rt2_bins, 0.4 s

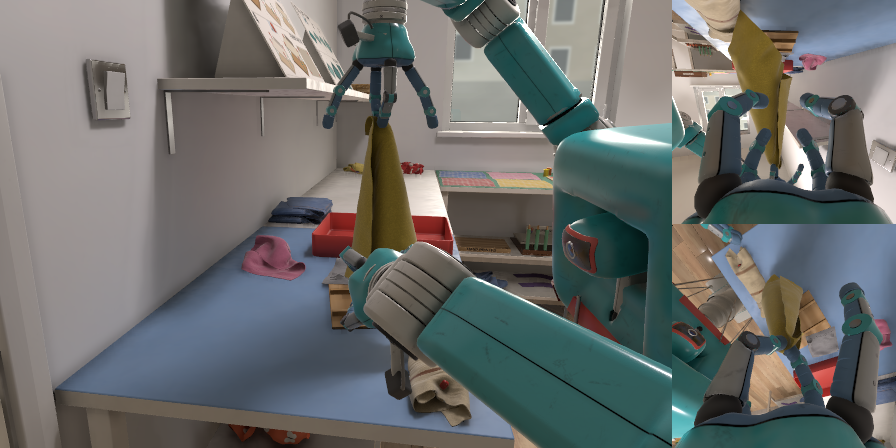R 428 -29 350, 0 0 -100, 30 -95 0, 0, tips 0 -5 119, 75 0 122, 0 8 121, -76 0 122. L 424 123 166, 20 -93 -31, 64 36 -68, 50, tips 0 32 123, 31 0 123, 0 -31 124, -31 0 123. Base. Camera 405 646 371, 12 -96 -24, -99 -13 0

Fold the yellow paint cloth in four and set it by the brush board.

0 128 128 128 128 128 128 254 128 128 128 128 128 128 128 128 128 128 128 128 128 128 128 128 128 128 155 128 128 128 128 128 128 128 128 128 128 128 128 128 128 128
